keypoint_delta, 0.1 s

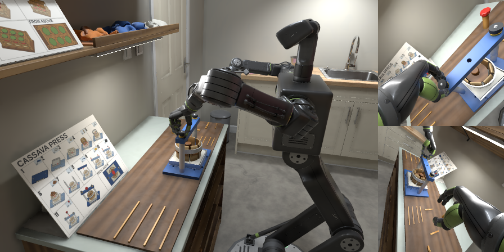R 154 457 1418, -21 96 -18, -75 -27 -61, 41, tips 15 19 124, 24 75 125, 6 75 125, -10 40 66, -21 40 59. L -30 481 1022, 0 100 -1, 85 0 -52, 21, tips 17 -25 124, 24 -61 126, 7 -62 125, -10 -40 59, -21 -40 53. Base. Camera 699, 0 40 91, 100 0 0

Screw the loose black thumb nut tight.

R500500500504502502497499497t500500500i500500500m500500500r500500499l500500500 L501501498480500503518500501t499487497i499509497m500508497r500499498l500499499 B500500500
